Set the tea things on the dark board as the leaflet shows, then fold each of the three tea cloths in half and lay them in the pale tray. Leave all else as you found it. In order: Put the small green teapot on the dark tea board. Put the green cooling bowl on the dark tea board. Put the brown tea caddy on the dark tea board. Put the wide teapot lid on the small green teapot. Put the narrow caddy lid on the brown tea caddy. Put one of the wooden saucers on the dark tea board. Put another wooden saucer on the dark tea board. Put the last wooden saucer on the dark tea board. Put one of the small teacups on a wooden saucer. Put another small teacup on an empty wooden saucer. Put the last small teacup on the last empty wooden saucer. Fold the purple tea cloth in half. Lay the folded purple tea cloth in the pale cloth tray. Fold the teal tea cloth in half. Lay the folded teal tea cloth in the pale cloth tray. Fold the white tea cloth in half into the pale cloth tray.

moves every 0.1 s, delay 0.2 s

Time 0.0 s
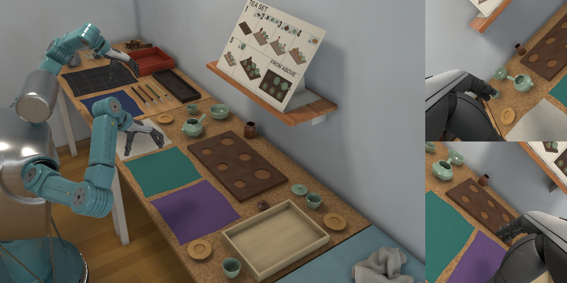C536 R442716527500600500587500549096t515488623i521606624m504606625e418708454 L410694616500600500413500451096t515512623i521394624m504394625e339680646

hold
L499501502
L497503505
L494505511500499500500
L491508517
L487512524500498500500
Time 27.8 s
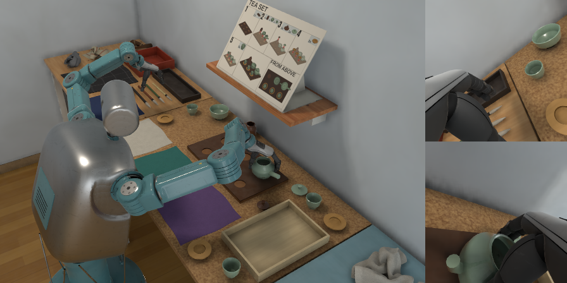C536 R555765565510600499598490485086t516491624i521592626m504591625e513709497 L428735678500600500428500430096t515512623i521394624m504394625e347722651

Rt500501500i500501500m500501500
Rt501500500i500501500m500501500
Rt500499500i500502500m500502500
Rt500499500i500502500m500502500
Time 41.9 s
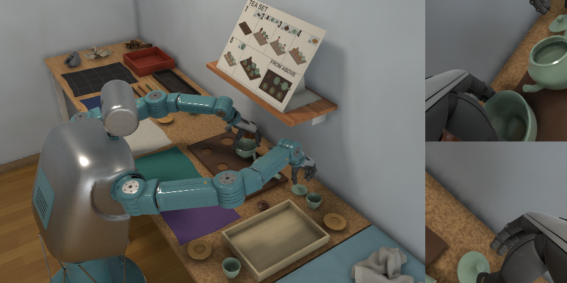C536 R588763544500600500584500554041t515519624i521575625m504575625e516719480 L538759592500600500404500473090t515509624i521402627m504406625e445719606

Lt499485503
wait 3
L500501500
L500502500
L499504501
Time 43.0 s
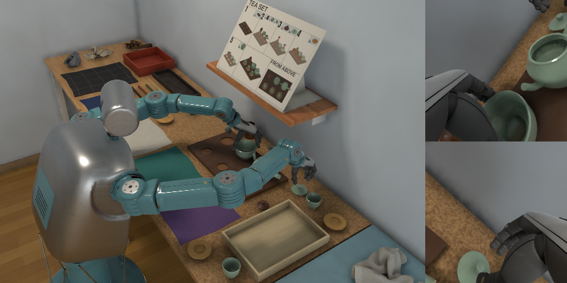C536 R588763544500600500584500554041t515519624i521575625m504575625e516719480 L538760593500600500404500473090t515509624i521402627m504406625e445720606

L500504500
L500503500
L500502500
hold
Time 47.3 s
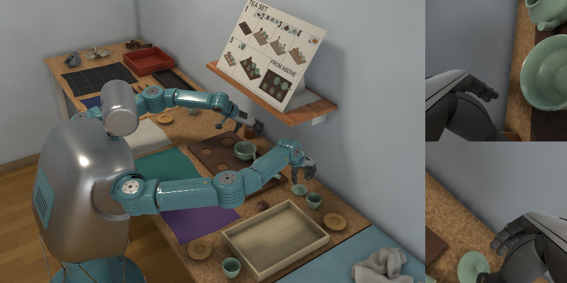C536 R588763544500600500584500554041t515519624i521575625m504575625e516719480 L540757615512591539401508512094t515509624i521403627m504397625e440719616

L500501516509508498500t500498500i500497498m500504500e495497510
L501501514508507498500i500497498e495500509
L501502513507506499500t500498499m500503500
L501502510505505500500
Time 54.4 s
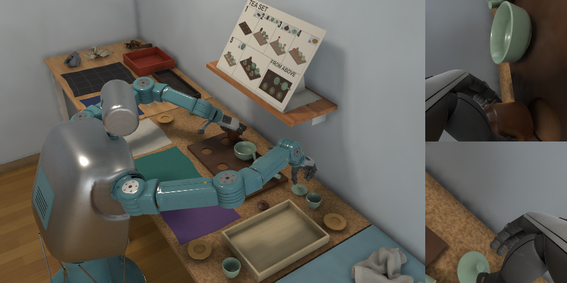C536 R588763544500600500584500554041t515519624i521575625m504575625e516719480 L525762623521578558404505528051t516491624i522425625m504425625e427718634

L492500494500499500500
L494500496
L497500498
hold
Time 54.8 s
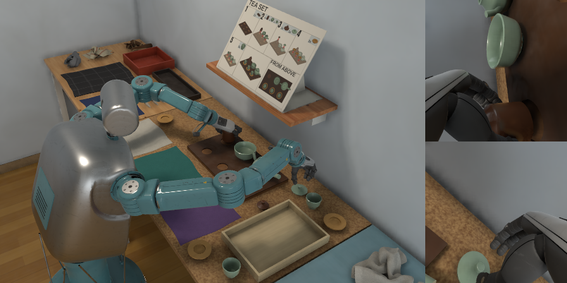C536 R588763544500600500584500554041t515519624i521575625m504575625e516719480 L520762620520578559404505526051t516491624i522425625m504425625e425717635

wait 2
L499501499
L499503499
L500505500
L500505500
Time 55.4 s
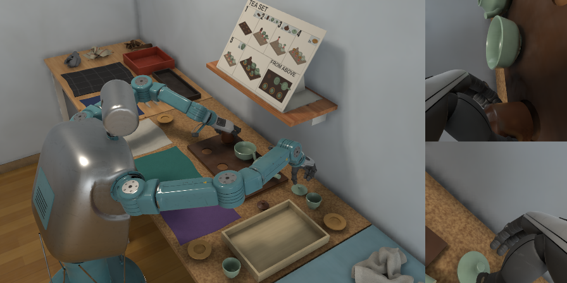C536 R588763544500600500584500554041t515519624i521575625m504575625e516719480 L519762619520578559403505526051t516491624i522425625m504425625e425717635

L500505499
L500505499
L500505500
L500504500
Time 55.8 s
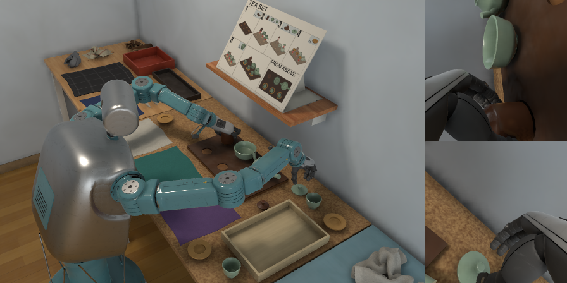C536 R588763544500600500584500554041t515519624i521575625m504575625e516719480 L519764619520578559403505526051t516491624i522425625m504425625e425718636

L500503500
L500502500
L499502500
hold
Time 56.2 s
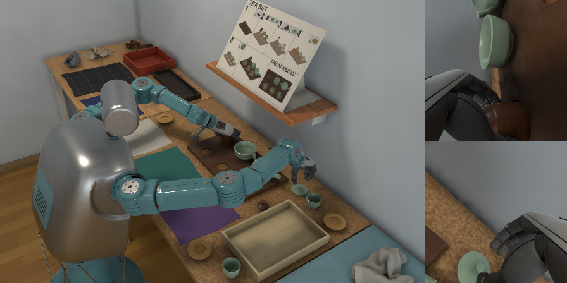C536 R588763544500600500584500554041t515519624i521575625m504575625e516719480 L519766619520578559403505526051t516491624i522425625m504425625e425719636

L500500500
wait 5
Lt500489500i499507499m501505499
Lt500498500i500501500m500501500
Lt500501500i500499500m500499500
Lt500501500i500498500m500498500
Lt500502500i500498500m500498500
Lt500502500i500497500m500497500
Lt500506500i500490500m500490500
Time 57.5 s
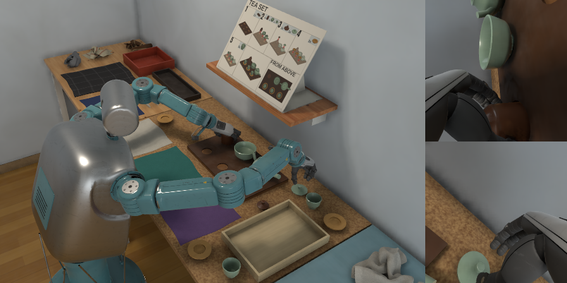C536 R588763544500600500584500554041t515519624i521575625m504575625e516719480 L519766619520578559403505526055t515493624i521423626m504423626e425719636

Lt500510500i500485500m500485500
Lt500508500i500486500m500487500
Lt500503500
Lt500498500
hold
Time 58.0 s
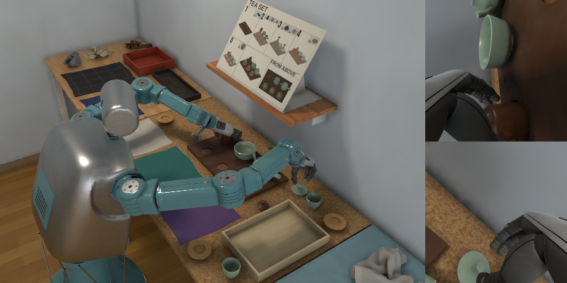C536 R588763544500600500584500554041t515519624i521575625m504575625e516719480 L519766619520578559403505526078t515502624i521409626m504409626e425719636

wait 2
R500501500 L499497498
R500503500 L498494496
R500505500t500504500i500497500m500499500 L497488491
R500507500t500501500i501498500 L496483488t500501500m500499500
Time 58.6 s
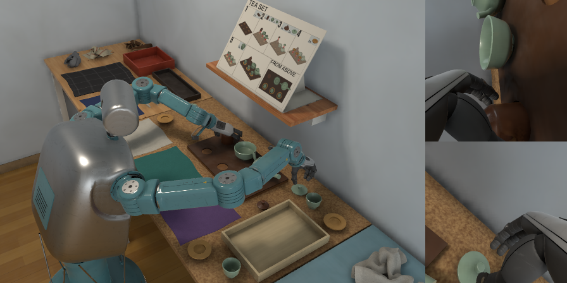C536 R588763544500600500584500554041t515519624i521575625m504575625e516719480 L519765618520578559403505526079t515500624i521406626m504407626e425719636

R500509500t500504500i500497500m500498500 L493478485499499500500
R501511500t500499500i501500500m500500501 L488476486498498501500t500502500i500498500m500498500
R501511501m500499500 L481481497496496501500
R500510501t500499500i500499500 L475490511494494501500t500502500i500497500m500497500
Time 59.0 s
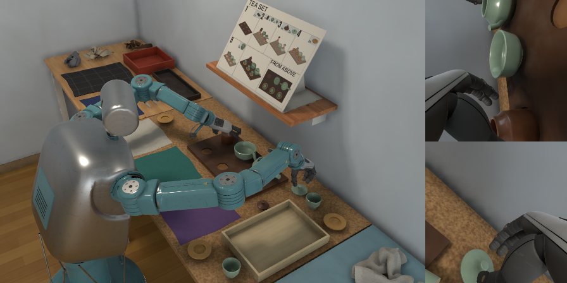C536 R588766544500600500584500554036t515522624i521572625m504574625e517720480 L516758613519579558403505525080t515501624i521406626m504406626e425716635

R500508501i499500500 L471497520492492500500t500502500e475497520
R500506500 L469499523491491501500t500503500i500498500m500497500e471497521
R500504500 L468499525491490501500
R500503500 L468499525491490501500t500503500i500498500m500497500
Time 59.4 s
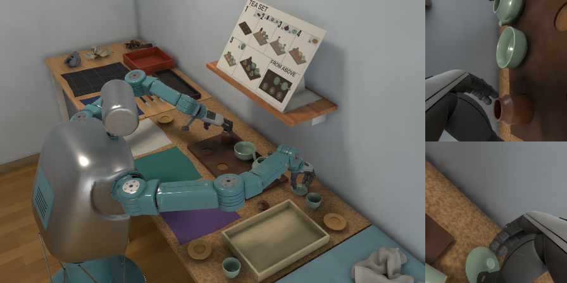C536 R588770544500600500584500554037t515521624i521572625m504573625e517722480 L505754617514584552401507515086t515504624i522402626m504403626e419713640

L468500525491491501500
L468500525491491501500t500502500i500497500m500497500
L468500525491491501500
L468500525490491501500t501502500i499498500m500497500e464503513
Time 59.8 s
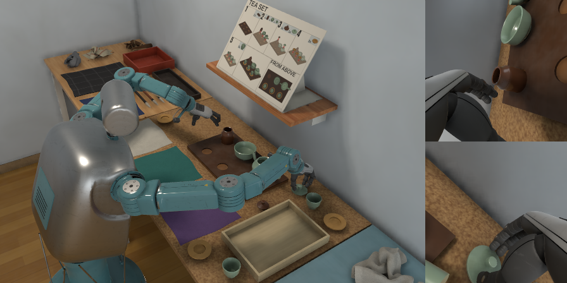C536 R589771544500600500584500554037t515521624i521573625m504573625e517723480 L492754627507591542400507501092t515507624i522400626m504400626e406714648

L467500525490490502500e464503511
L467499525491490501500t500502499i500498499m500497499e464504509
L468500525491491501500e465506507
L469501526491491501500t500502500i500496499m501498500e465505505
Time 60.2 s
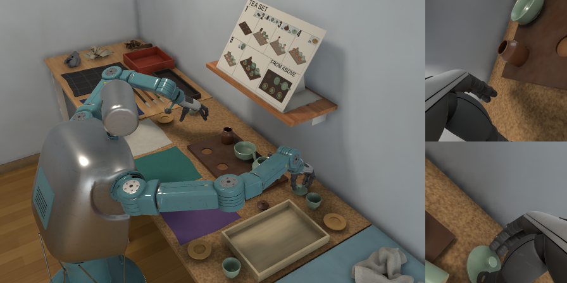C536 R588771544500600500584500554037t515521624i521573625m504573625e517723480 L477754637501596529401505486096t515509624i521399626m504397626e390716654

L469503525492491501500
L469505525492491500500i500495498m500499500
L469508526492491499500t500502500m500499500
L470510526493490499500t500501500i500498499
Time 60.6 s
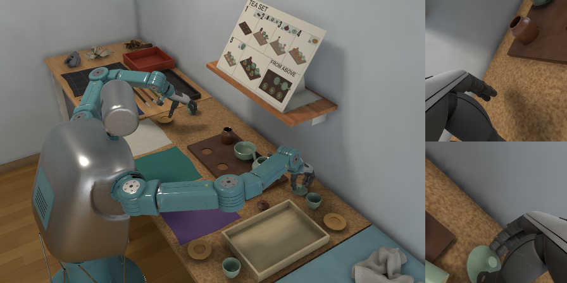C536 R589771544500600500584500554037t515521624i521573625m504573625e517723480 L464755647497598517404502473096t515511623i521397625m504394625e375718656

L473511525494491499500t500501500i500496499m500499500
L475512523495492499500
L478511520495493499500
L481510517496493499500t500501500i500497499
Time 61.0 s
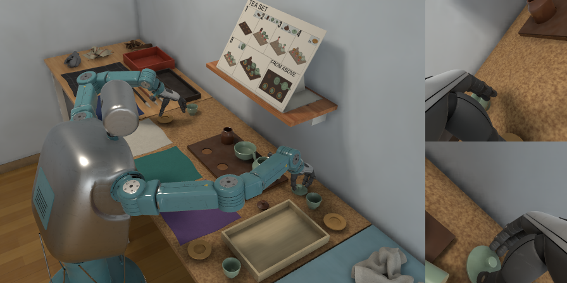C536 R588771544500600500584500554037t515521624i521573625m504573625e517723480 L452759657498600507408501461096t515512623i521397625m504394625e361723655

L486508514497495499500
L489507511498496499500i500498499m500499499
L492505507499497499500
L495503505499498499500
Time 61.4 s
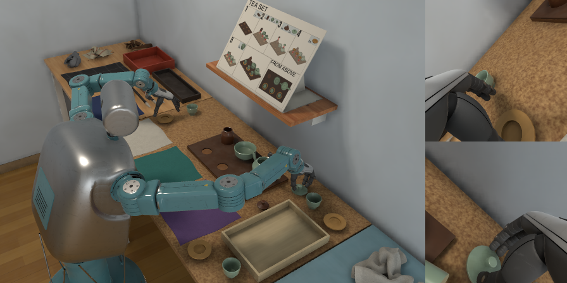C536 R588771544500600500584500554037t515521624i521573625m504573625e517723480 L445763664499600501412500453096t515513623i521394624m504393625e352726654

hold
hold
hold
Rt500504500i501495500m500495500
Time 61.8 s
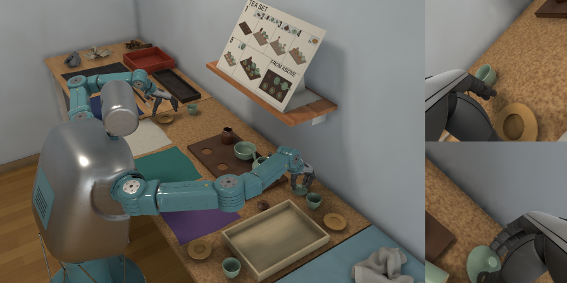C536 R589771544500600500584500554037t515521624i521573625m504573625e517723480 L443764666500600500413500451096t515513623i521397625m504392624e349727653

hold
Rt500504500i500495500m500495500
Rt500503500i500495500m500495500
Rt500503500i500495500m500495500
Rt500503500i500495500m500495500
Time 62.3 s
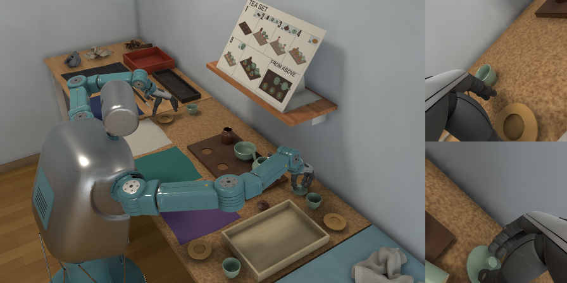C536 R588771544500600500584500554028t515525624i521567625m504568625e517723480 L443764666500600500413500451096t515513623i521397625m504392624e349727653

Rt500503500i500495500m500495500
Rt500504500i500495500m500495500
Ri500495500m500495500
Rt499504500i500495500m500495500
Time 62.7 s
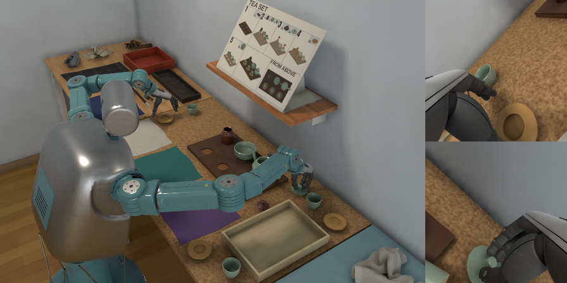C536 R588771544500600500584500554019t516528624i521561626m504561625e517723480 L443764666500600500413500451096t515513623i521397625m504392624e349727653

Rt499504500i500494500m500495500
Rt500504500i500494500m500495500
Rt500502499i500498499m500499499
Rt501506498i499497498m500499498
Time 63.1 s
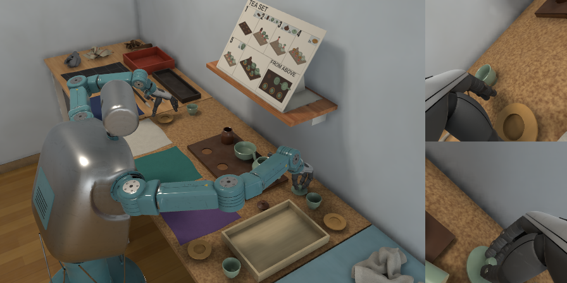C536 R588771544500600500584500554010t515531625i521556626m504556626e517723480 L443764666500600500413500451096t515513623i521397625m504392624e349727653

Rt501510497i499495497m500498498
Rt501511497
Rt501508498m500497499
Rt501506498i500495498
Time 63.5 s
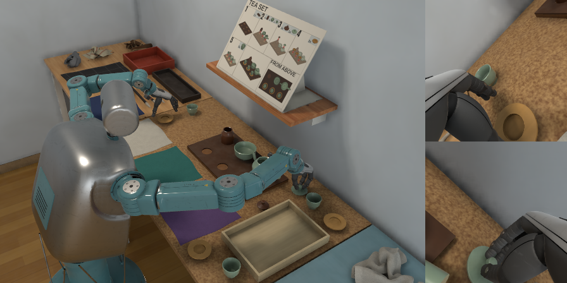C536 R588771544500600500584500554009t515532624i521555625m504556625e517723480 L443764666500600500413500451096t515513623i521397625m504392624e349727653

hold
hold
R500498500i499496499
R500495499
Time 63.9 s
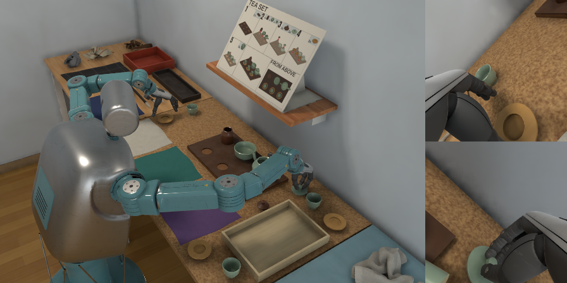C536 R588771544500600500584500554008t515532624i521555625m504556625e517723480 L443764666500600500413500451096t515513623i521397625m504392624e349727653

R499491499
R498488498
R494484496
R491482493
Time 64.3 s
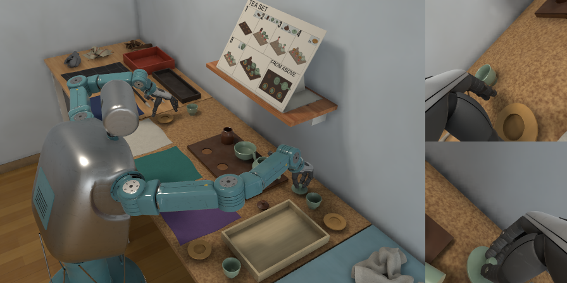C536 R588769544500600500584500554009t515532624i521555625m504556625e517722479 L443764666500600500413500451096t515513623i521397625m504392624e349727653

R487481491
R485480490
R483480490e495486481
R483480490e494488481
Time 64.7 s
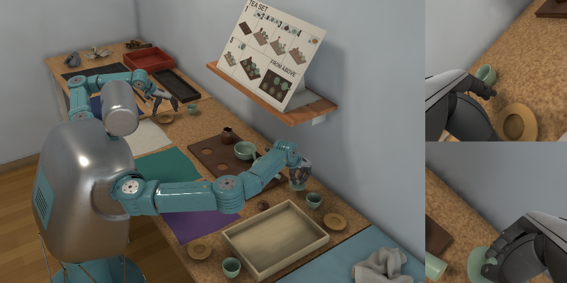C536 R585762542500600500584500554009t515532624i521555625m504556625e516719474 L443764666500600500413500451096t515513623i521397625m504392624e349727653

R483480490t500506499
R483481491
R484484495
R484487501
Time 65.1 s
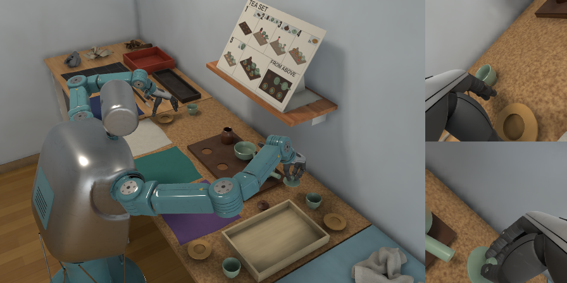C536 R577753537501600500584500554009t515532624i521555625m504556625e514715466 L443764666500600500413500451096t515513623i521397625m504392624e349727653

R485490509500501500500
R485494514
R486498520500502501500
R486500523
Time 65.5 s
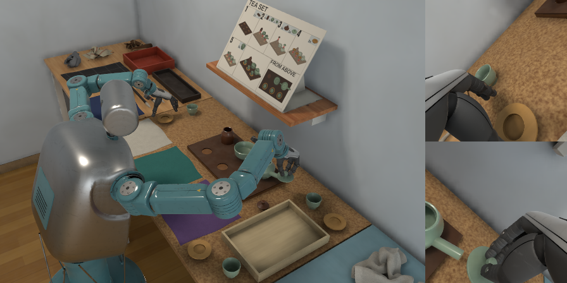C536 R570748538501600500585499553009t515532624i521555625m504556625e513712463 L443764666500600500413500451096t515513623i521397625m504392624e349727653

R486500525500502500500e501492515
R486500525
R486500525500501500500
R486500524500502500500
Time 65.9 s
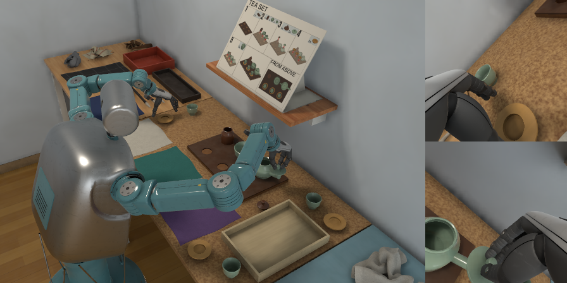C536 R564747548500600500586500551009t515532624i521555625m504556625e513710468 L443764666500600500413500451096t515513623i521397625m504392624e349727653

R487500523t499507498
R488500521500501500500
R489501519500501500500
R491501516500501500500
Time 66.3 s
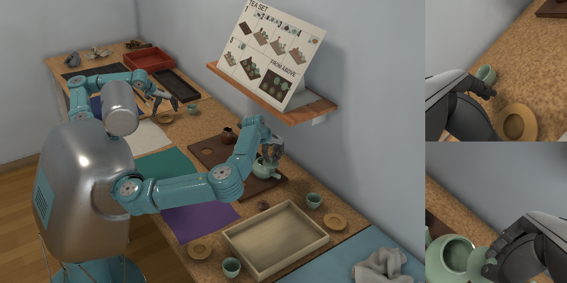C536 R559747558500600500587500550009t515532624i521555625m504556625e514708476 L443764666500600500413500451096t515513623i521397625m504392624e349727653

R493502512
R495503509e499496508
R496502506t501508498i500495498
R498500504
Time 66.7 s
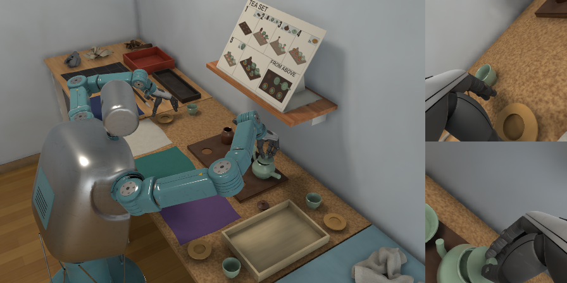C536 R555748563500600500587500549009t514532624i521555625m504556625e514708481 L443764666500600500413500451096t515513623i521397625m504392624e349727653

R499501502
hold
hold
Rt501509498
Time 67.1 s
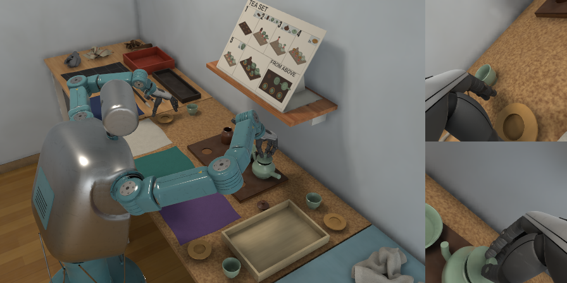C536 R554749565500600500587500549008t514532624i521555625m504556625e513707483 L443764666500600500413500451096t515513623i521397625m504392624e349727653

hold
R500501500i500495498
R500502500i499494498
R500503500t501509497m501496498
R500504500i499494498
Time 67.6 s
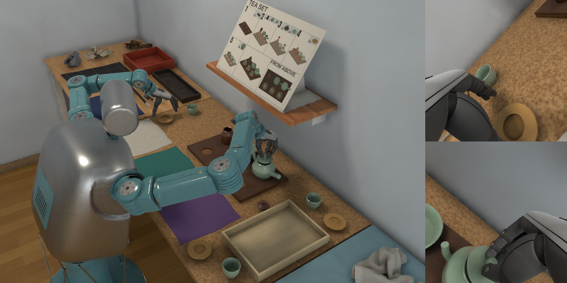C536 R554749565500600500587500549008t515533624i521555625m504556625e513707483 L443764666500600500413500451096t515513623i521397625m504392624e349727653

R500504500
R501504500
R500504500
R500505500
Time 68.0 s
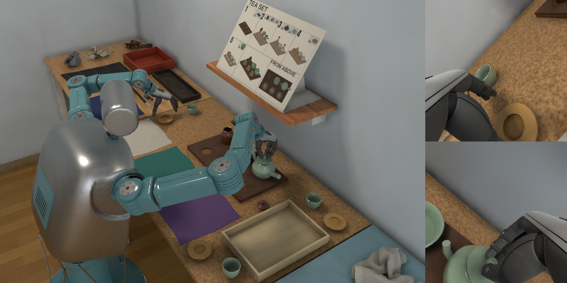C536 R554750565500600500587500549008t515533624i521555625m504556625e514707482 L443764666500600500413500451096t515513623i521397625m504392624e349727653

R500504500
R500503500
R500502500
R500502500
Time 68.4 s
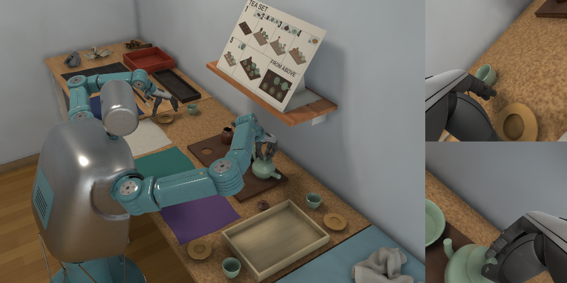C536 R554752565500600500587500549008t515533624i521555625m504556625e514708482 L443764666500600500413500451096t515513623i521397625m504392624e349727653

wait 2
Rt501505499i500497499m500498499
Rt500501500i500501500m500500501
Rt500499500m500501500
Rt500498500i500502500m500502500
Rt500498500i500502500m500503500
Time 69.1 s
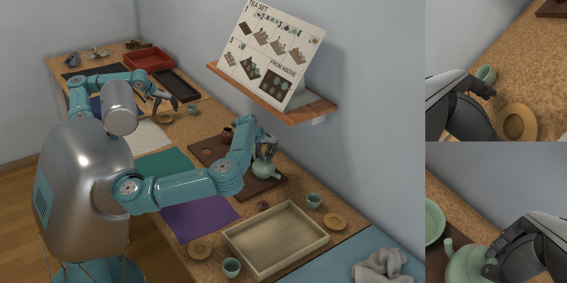C536 R554752565500600500587500549010t515532624i521555625m504557626e514709482 L443764666500600500413500451096t515513623i521397625m504392624e349727653

Rt500497500i500503500m500503500
Rt500492500i500512500m500512500
Rt500490500i500514500m500515500
Rt500494500m500516500
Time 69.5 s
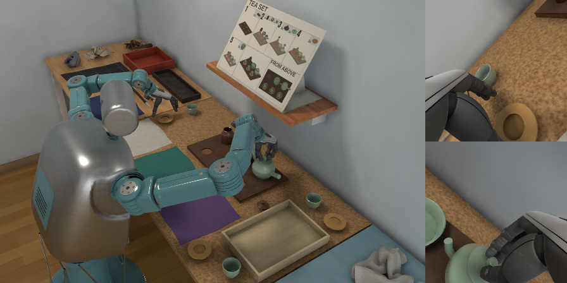C536 R554753565500600500587500549015t515529624i521558625m504559625e514709482 L443764666500600500413500451096t515513623i521397625m504392624e349727653

Rm500506500
Rt501500500m500500501
Rm500497500
hold
